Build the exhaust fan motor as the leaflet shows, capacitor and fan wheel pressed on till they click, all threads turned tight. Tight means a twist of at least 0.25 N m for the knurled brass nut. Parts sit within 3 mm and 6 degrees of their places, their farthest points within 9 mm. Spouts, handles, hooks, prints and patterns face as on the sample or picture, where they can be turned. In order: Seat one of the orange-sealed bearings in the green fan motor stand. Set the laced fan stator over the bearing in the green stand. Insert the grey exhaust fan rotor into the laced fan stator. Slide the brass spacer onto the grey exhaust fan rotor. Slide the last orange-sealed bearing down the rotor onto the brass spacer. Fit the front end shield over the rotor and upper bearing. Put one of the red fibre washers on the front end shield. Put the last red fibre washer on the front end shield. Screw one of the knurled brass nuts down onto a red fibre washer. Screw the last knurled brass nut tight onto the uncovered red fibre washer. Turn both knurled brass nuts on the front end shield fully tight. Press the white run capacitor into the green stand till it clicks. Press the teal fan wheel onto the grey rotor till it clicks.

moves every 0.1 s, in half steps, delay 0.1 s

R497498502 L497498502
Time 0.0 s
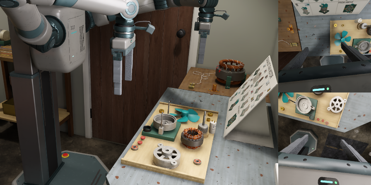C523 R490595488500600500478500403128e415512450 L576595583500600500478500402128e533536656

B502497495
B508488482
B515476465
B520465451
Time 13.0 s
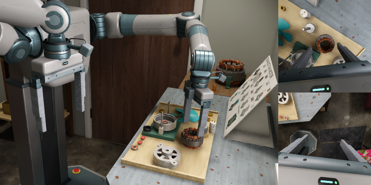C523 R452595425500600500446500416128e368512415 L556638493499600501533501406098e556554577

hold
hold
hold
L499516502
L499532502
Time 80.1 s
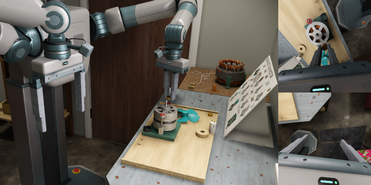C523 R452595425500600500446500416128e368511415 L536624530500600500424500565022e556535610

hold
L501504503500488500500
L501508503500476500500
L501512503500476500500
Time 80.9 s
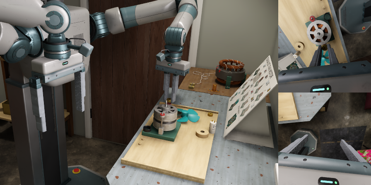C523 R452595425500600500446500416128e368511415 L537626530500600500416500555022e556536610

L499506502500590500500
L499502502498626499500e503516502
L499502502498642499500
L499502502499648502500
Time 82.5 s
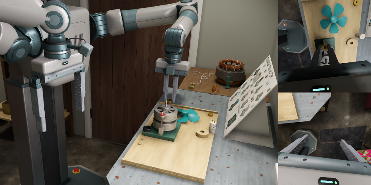C523 R452595425500600500446500416128e368511415 L537627530500600500592500461022e558545611

L500502504502652501500e502514497
L500502504502652501500
L501502503500652500500
L501502503500652500500e501510498
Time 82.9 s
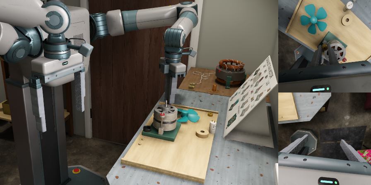C523 R451595425500600500446500416128e368512415 L537627530500600500533500406022e559547611

L501502503500652500500
L501502503500652500500
L501502503500652500500
L501502503500652500500e502514497
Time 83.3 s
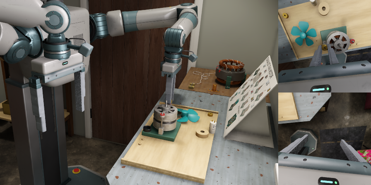C523 R451595425500600500446500416128e368512415 L537627530500600500453500412022e559549612

L501502503500652500500
L499502502500652500500e501508498
L499502502500646500500
L499502502500606500500
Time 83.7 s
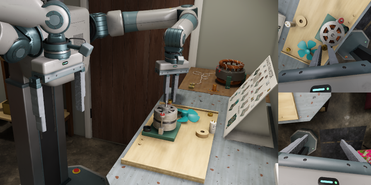C523 R452595425500600500446500416128e369511415 L537627530500600500403500475022e559551612

L499502502500562500500
hold
hold
hold
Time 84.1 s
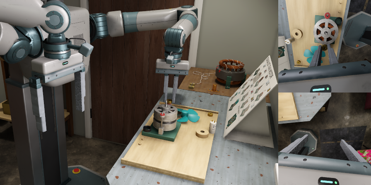C523 R452595425500600500446500416128e368512415 L537627530500600500401500511022e559551612

hold
L499498502500500500500
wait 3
L499500502500454500510
L499502502500410500509
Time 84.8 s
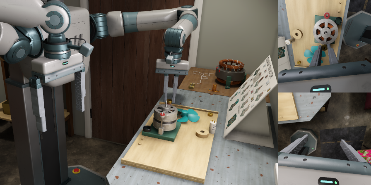C523 R452595425500600500446500416128e368512415 L537627530500600500401500512022e559551612

L499502502500374500500e499492497
L499500502500358500500
L499498502500352500500
L499498502500350500500
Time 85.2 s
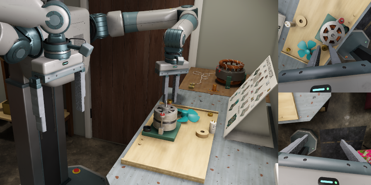C523 R452595425500600500446500416128e368512415 L537628530500600500410500456031e559551611

L498498503500350500500e499492497
L498498503500350500500
L498498503500350500500e498486496
L498500503500350500500
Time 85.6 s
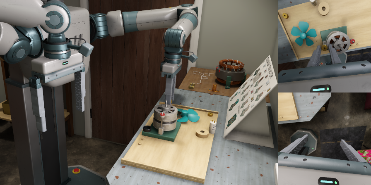C523 R452595425500600500446500416128e368512415 L537628530500600500472500404031e559549611

L499498502500350500500
L499498502500352500500e498488499
L501498503500352500500
L501500503500350500500
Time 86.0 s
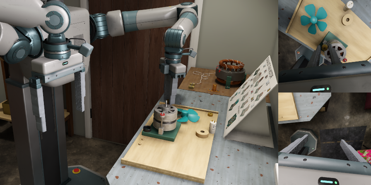C523 R452595425500600500446500416128e368512415 L537628530500600501551501414031e559547611

L499498502500350500500
L499498502501350498500e499490494
L499498502501350498500
L499498502499350497500e498484496
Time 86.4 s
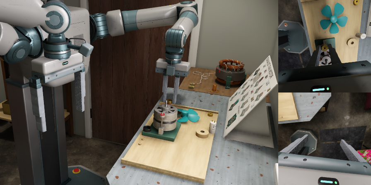C523 R452595425500600500446500416128e368512415 L537628530499600501598501480031e559546611

L499500502498350499500
L499498502498350499500e497484498
L499500502500350500500
L499498502500350500500
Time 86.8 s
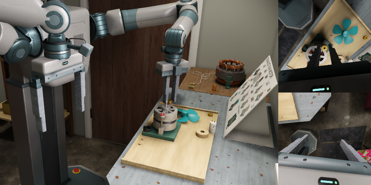C523 R452595425500600500446500416128e368512415 L537628530500600500581500558031e558544611

L499498502500350500500e496484495
L499498502500352500500
L499498502500352500500
L499498502500350500500e496484495
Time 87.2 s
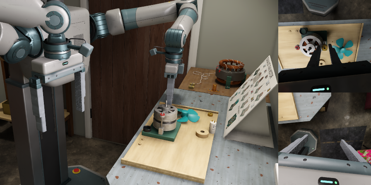C523 R452595425500600500446500416128e368512415 L537628530499600500512500599031e558541611

L499498502500350500500
L498500503500366500500
L499498502500442500500
L500498504500530500469e501502498
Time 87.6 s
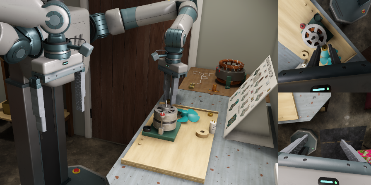C523 R452595425500600500446500416128e368512415 L537628530500600499437500577031e557539610

L501498503500600500500
L499498502500634500500
L499500502500646500500
L499500502500648500500e504518500
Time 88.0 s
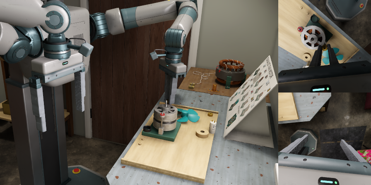C523 R452595425500600500446500416128e368512415 L537628530500600500464500593022e557539610

L499500502500650500500
L499500502500650500500
L499500502500650500500e504516498
L499500502500650500500
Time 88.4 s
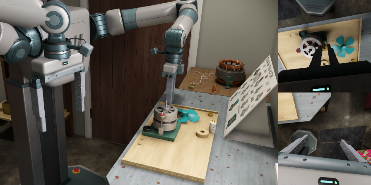C523 R452595425500600500446500416128e368512415 L537628530500600500544500590022e558542611

L499500502500652500500e503512499
L499500502500652500500
L499500502500652500500
L499500502500650500500e503512499
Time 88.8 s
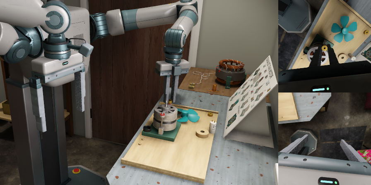C523 R452595425500600500446500416128e368512415 L537628530500600500596500528022e558544611

L499500502500650500500
L499500502500650500500
L499500502500652500500e503514499
L499500502500652500500
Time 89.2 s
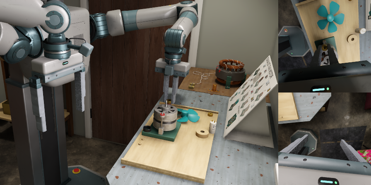C523 R452595425500600500446500416128e368512415 L537628530500600500586500448022e559546611

L499500502500652500500
L499500502500650500500e501510498
L499500502502650501500
L499500502502650501500
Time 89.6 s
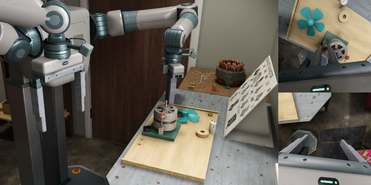C523 R452595425500600500446500416128e368512415 L537628530500600500519500402022e559549611

L499500502500650500500e501510498
L499500502500652500500
L499500502500652500500
L499500502500652500500e502508501
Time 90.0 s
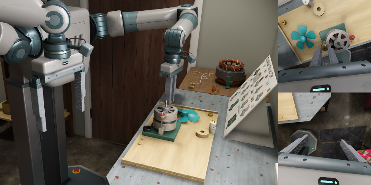C523 R452595425500600500446500416128e368512415 L537628530500600500440500420022e559550611

L499500502500650500500
L499500502500642500500
L499500502500604500500
L499500502500560500500
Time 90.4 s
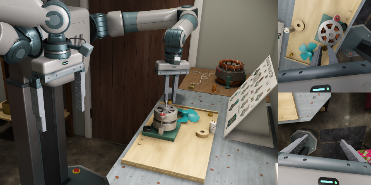C523 R452595425500600500446500416128e368512415 L537628530500600500401500489022e559551612

hold
hold
hold
hold
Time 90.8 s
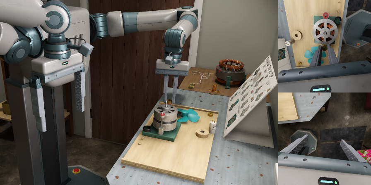C523 R452595425500600500446500416128e368512415 L537628530500600500401500515022e560552612

L499498502500454500510
L499498502500408500509e499492497
L499498502500372500500
L498498503500358500500
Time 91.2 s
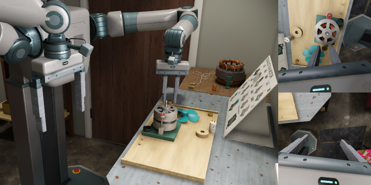C523 R452595425500600500446500416128e368512415 L537628530500600500400500496031e559552612

L498498503500352500500e499490494
L501498503500350500500
L501498503500350500500
L501498503500350500500e498488496
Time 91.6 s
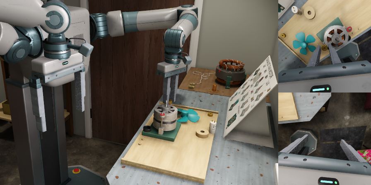C523 R452595425500600500446500416128e368512415 L537628530500600500433500426031e559550611

L498500503500350500500
L498498503500348500500
L499498502500348500500e499492494
L499498502500348500500
